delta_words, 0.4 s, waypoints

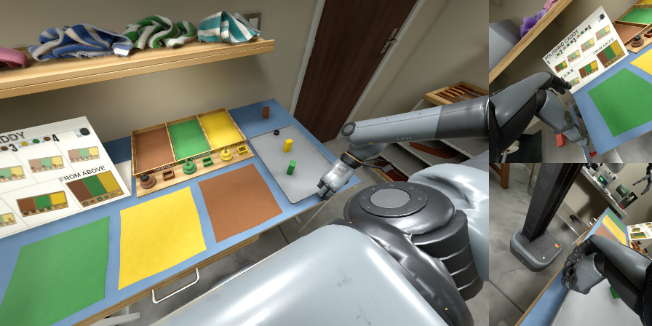R 311 552 289, -1 100 -1, -80 -1 -60, 19, tips 17 27 123, 25 61 125, 6 64 125, -13 40 59. L -628 287 -79, 0 100 1, 43 1 -90, 96, tips 17 13 122, 29 -106 123, 6 -107 125, -18 -107 121. Base. Head -26 52. Camera 1392, 0 78 62, 100 0 0

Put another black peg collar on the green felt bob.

R left 1 up 50 close 15t501510498i500494498m500495498r500501499 L right 0 B500500500 E501500
